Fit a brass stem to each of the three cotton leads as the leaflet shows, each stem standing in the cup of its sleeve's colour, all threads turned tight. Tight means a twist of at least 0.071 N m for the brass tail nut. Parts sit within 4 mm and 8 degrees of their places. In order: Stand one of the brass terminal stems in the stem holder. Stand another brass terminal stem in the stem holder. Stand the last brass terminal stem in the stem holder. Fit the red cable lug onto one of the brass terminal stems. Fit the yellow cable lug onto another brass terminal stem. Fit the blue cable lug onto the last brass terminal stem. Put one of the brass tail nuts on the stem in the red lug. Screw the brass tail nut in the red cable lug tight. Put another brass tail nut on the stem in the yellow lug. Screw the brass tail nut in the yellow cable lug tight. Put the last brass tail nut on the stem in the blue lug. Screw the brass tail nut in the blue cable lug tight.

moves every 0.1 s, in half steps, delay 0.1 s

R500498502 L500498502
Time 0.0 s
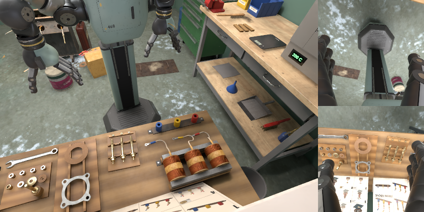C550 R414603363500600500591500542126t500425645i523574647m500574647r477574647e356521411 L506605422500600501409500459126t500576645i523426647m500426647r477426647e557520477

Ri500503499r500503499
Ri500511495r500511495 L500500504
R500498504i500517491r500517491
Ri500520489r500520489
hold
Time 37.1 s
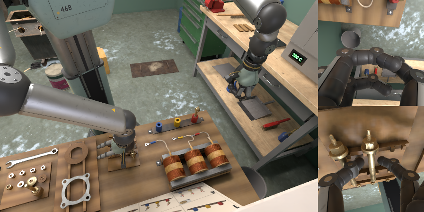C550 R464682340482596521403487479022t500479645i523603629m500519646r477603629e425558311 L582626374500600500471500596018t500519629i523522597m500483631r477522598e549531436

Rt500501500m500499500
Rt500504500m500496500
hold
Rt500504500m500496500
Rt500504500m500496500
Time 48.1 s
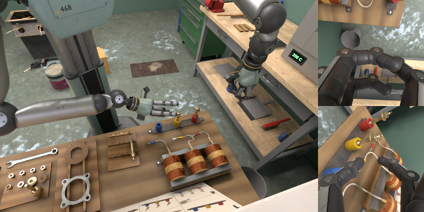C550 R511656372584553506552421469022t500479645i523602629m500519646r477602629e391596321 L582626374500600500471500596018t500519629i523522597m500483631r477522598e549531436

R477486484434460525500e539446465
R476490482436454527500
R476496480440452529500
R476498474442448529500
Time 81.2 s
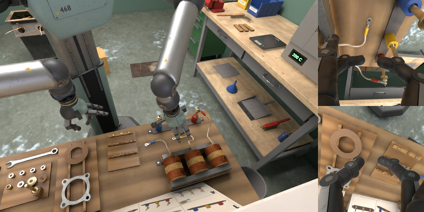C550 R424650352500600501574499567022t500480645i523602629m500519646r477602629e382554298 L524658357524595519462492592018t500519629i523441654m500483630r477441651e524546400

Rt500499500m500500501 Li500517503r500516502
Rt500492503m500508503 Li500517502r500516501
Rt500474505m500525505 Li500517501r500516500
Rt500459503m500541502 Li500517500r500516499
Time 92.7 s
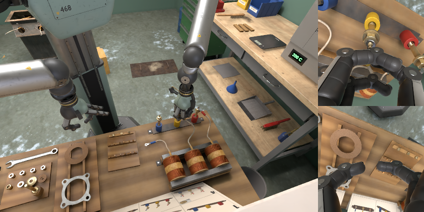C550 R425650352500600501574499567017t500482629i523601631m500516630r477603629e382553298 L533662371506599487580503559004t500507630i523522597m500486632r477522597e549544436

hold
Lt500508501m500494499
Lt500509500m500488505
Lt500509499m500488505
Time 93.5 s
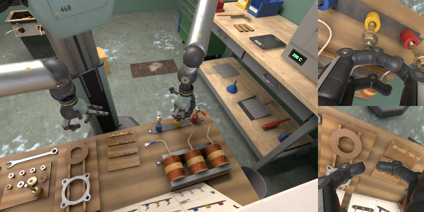C550 R425650352500600501574499567017t500482629i523601631m500516630r477603629e382553298 L533662371506599487581503559026t500519629i523522597m500475637r477522597e549544436

Lt500497503m500498503
Lm500498503
Lt500499503i500499501m500497503
Lt500500502i500500501m500497502
Lt500501502
L498496502t500501502i500501502m500499501
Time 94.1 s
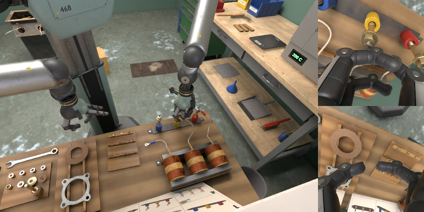C550 R425650352500600501574499567017t500482629i523601631m500516630r477603629e382553298 L533662371506599487581503559027t500515634i523521597m500470642r477522597e549544436

L498484504t500501502
L497470506t500501502i500501500e502480504
L497456506t500501502i500500499m500501502e502472504
L497448506m500501503e505468510
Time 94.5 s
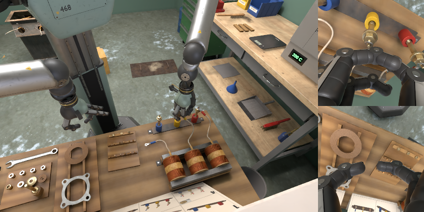C550 R425650352500600501574499567017t500482629i523601631m500516630r477603629e382553298 L533658372506599487581503559030t500517636i523522599m500469643r477522597e549542437

L497454506t500501501e503472508
L498462502
L500478502m500501501
hold
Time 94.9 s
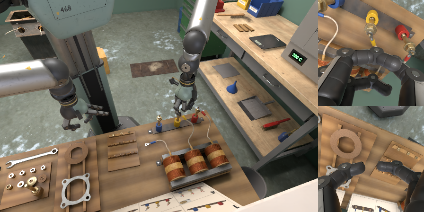C550 R425650352500600501574499567017t500482629i523601631m500516630r477603629e382553298 L533649373506599487581503559030t500517637i523522598m500470646r477522597e550535440

hold
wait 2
L496498500
hold
hold
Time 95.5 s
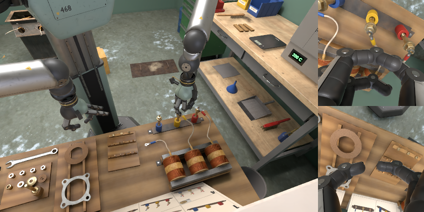C550 R425650352500600501574499567017t500482629i523601631m500516630r477603629e382553298 L533649373506599487581503559029t500518638i523522598m500470646r477522597e550535440

hold
L490500497500490500500t500501491i500469542m500489495r500469543
L479500490502478502500i500406549m500493491r500407549
L468500483504470502500i500377524m500497487r500377524
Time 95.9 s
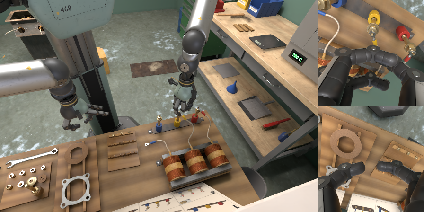C550 R425650352500600501574499567017t500482629i523601631m500516630r477603629e382553298 L531649372506599488577503563032t500517634i523515619m500467644r477514619e550535439

L460500477504462502500m500505488r500397494
L452500474506454503500t500505500m500508492
L447502470506448505500t500504499m500510496
L443502469506446505500t500509497m500509499e467520436
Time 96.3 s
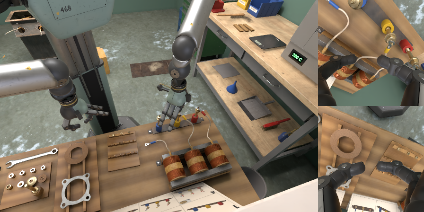C550 R425650352500600501574499567017t500482629i523601631m500516630r477603629e382553298 L522649366506600494554502584031t500520632i523400632m500471631r477400631e546538429

L443502469506446503500t500509499m500510500e463518437
L443502469506444503500t500505501m500505500
L443502469506444505500t500498501m500505500
L445502470506446505500t500494500
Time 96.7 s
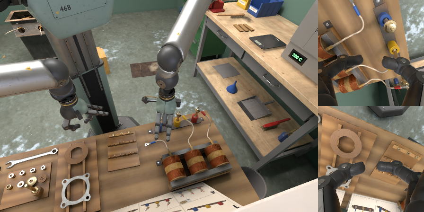C550 R425650352500600501574499567017t500482629i523601631m500516630r477603629e382553298 L510650359504600501515498599028t500526629i523398629m500480631r477398629e539543417

L450502472506448503500t500494500
L456502476504454504500t500495500
L462506481504460504500t500499499i500501501m500504498r500501501e469506466
L473516486502470502500t500501500i500499500m500501500r500499500e471498466
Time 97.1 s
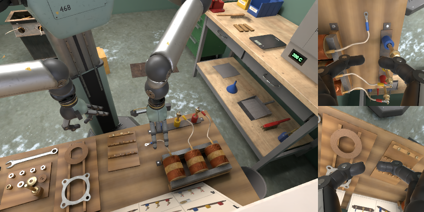C550 R424650352500600501574499567017t500482629i523601631m500516630r477603629e382553298 L499651353499600507478493597020t500520629i523398629m500483631r477398629e531548408

L483526489502482502500t500501500m500501500e476508478
L492530497t500497499i500502502m500505498r500502502
L498528502t500498500i500501501m500499500r500501500
L500516504t500498500i500499499r500499499
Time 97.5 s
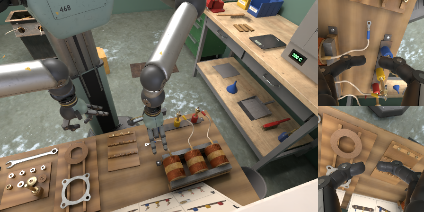C550 R424650352500600501574499567017t500482629i523601631m500516630r477603629e382553298 L496657350497600509467491594016t500520629i523399631m500486630r477399630e526550403

hold
Lm500498501
Lr500497497
hold
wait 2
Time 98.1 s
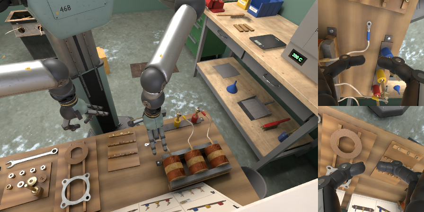C550 R424650352500600501574499567017t500482629i523601631m500516630r477603629e382553298 L496658350497600508467491594018t500519629i523399630m500483630r477400631e526551403

L502498504r500497497
hold
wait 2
Li500504503r500502502
Li500511509r500510508
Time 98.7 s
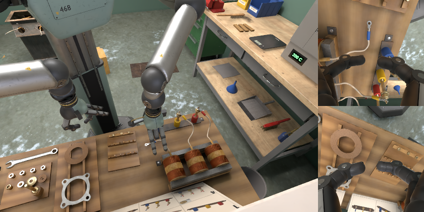C550 R424650352500600501574499567017t500482629i523601631m500516630r477603629e382553298 L496658350497600508467491594018t500519629i523399630m500483630r477400631e526551403

Li500508507r500508506
Li500511508r500514510
Li500515509r500514509
Li500515508r500515508
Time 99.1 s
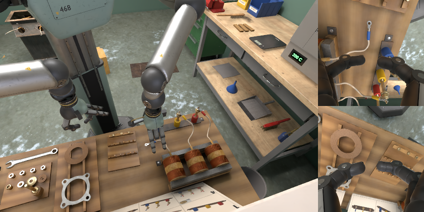C550 R424650352500600501574499567017t500482629i523601631m500516630r477603629e382553298 L496658350497600508467491594018t500519629i523410640m500483630r477413641e526551403

Li500515508r500515508
Li500516507r500516507
Li500516506r500516506
Li500516505r500516505
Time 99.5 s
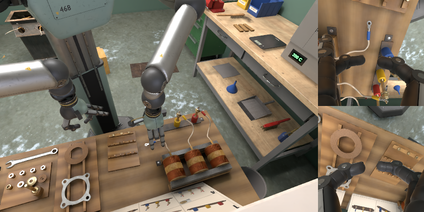C550 R424650352500600501574499567017t500482629i523601631m500516630r477603629e382553298 L496658350497600508467491594018t500519629i523431651m500483630r477430650e526551403

Li500516504r500516504
Li500517504r500517503
Li500517502r500517503
Li500517502r500517502
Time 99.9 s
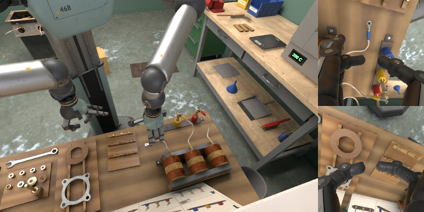C550 R424650352500600501574499567017t500482629i523601631m500516630r477603629e382553298 L496658350497600508467491594018t500519631i523450656m500483630r477449655e526551403

Li500517501r500517501
Li500517500r500517500
Li500517499r500517499
Li500517498r500517498
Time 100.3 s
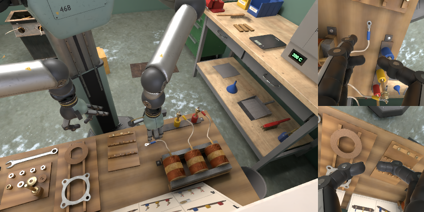C550 R424650352500600501574499567017t500482629i523601631m500516630r477603629e382553298 L496658350497600508467491594018t500519629i523470657m500483630r477469656e526551403

Li500517497r500516497
Li500516497r500516497
Li500512497r500516496
Li500509497r500515495
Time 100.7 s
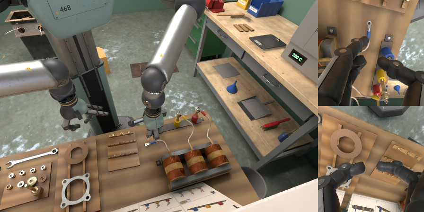C550 R424650352500600501574499567017t500482629i523601631m500516630r477603629e382553298 L496658350497600508467491594018t500519629i523489654m500483630r477488653e526551403

Lr500511496
Li500505498r500508496
Li500504497r500506496
Li500504497
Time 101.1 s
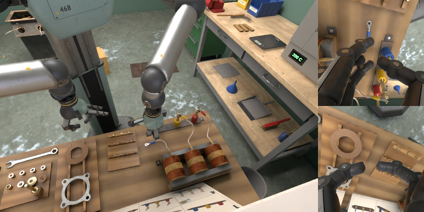C550 R424650352500600501574499567017t500482629i523601631m500516630r477603629e382553298 L496658350497600508467491594018t500519629i523497652m500483630r477501649e526551403

Li500504497r500504497
Li500504497r500504496
Li500505497r500504496
Li500505497r500504496
Li500504496r500504496
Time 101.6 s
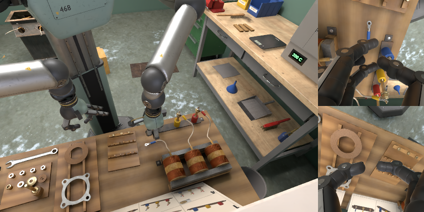C550 R424650352500600501574499567017t500482629i523601631m500516630r477603629e382553298 L496658350497600508467491594018t500519629i523504647m500483630r477508643e526551403

Li500504497r500504496
Li500503497r500504496
Li500504496r500503496
Lr500503496
Li500503496r500503496
Li500503496r500503496
Li500503496r500502496
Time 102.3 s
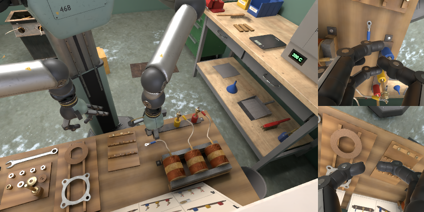C550 R424650352500600501574499567017t500482629i523601631m500516630r477603629e382553298 L496658350497600508467491594018t500519629i523512638m500483630r477516633e526551403

Li500503496r500502496
Li500503496r500502496
Li500503496r500502496
Li500503496r500502495
Li500502496r500502495
Li500502496r500502495
Li500502496r500502495
Li500502496r500501495
Li500502496r500501495
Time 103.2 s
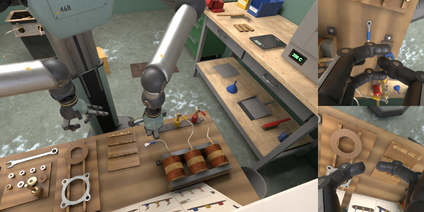C550 R424650352500600501574499567017t500482629i523601631m500516630r477603629e382553298 L496658350497600508467491594018t500519629i523519628m500483630r477521621e526551403

Li500501496r500501495
Li500501496r500501495
Li500501496r500501495
Li500501495r500501495
Li500501495r500501495
Li500501495r500501495
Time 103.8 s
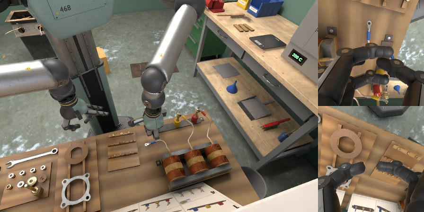C550 R424650352500600501574499567017t500482629i523601631m500516630r477603629e382553298 L496658350497600508467491594016t500517627i523521621m500483630r477522614e526551403

L500504504i500501495r500500495
L500522506i500501495r500500495
L500540506i500501495r500500495
L500552506i500501495r500500495
